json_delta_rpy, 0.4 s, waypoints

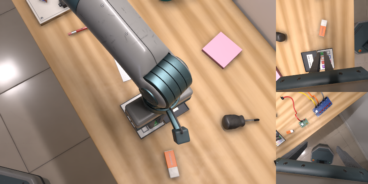R 595 95 1041, 0 0 -100, 0 -100 0, 128. L 543 461 839, 0 0 -100, -71 -70 0, 15. Camera 540 273 1561, -7 33 -94, 97 23 1

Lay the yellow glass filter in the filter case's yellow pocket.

{"right": {"position": {"x": 0.0, "y": 0.1, "z": 0.1}, "rotation": {"roll": 0.1, "pitch": -0.1, "yaw": 0.0}}, "left": {"position": {"x": 7.9, "y": 7.1, "z": 2.1}, "rotation": {"roll": 0.0, "pitch": 0.0, "yaw": -0.4}}}
